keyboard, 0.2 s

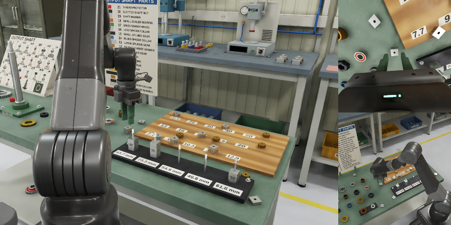R -144 419 993, 0 100 0, 62 0 -79, 36. Base. Camera 468, 1 37 93, 100 -2 0

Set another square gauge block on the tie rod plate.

> f23
